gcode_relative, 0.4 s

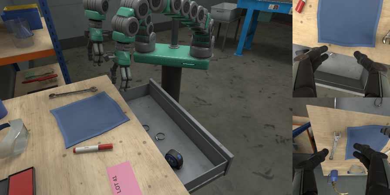R 708 -258 317, 23 -12 -97, 60 80 4, 62, tips 0 -41 146, 12 38 146, -12 38 146. L 800 -98 265, 25 -12 -96, -60 -80 -6, 65, tips 0 41 146, 12 -41 147, -12 -41 147. Camera 1422 225 694, -77 -25 -59, -29 96 -3

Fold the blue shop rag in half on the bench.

T1 G91 G1 X15.3 Y4.4 Z-28.6 A0.5 B-1.4 C-2.3 S48.5
T1 M100 (thumb) 0.0 5.0 0.0
T1 M100 (index) 0.0 -4.5 0.0
T1 M100 (middle) 0.0 -4.5 0.0
T2 G91 G1 X24.9 Y-31.4 Z-30.9 A-0.1 B-1.3 C-2.1 S51.4
T2 M100 (thumb) 0.0 -4.3 0.0
T2 M100 (index) 0.0 5.6 0.0
T2 M100 (middle) 0.0 5.6 0.0
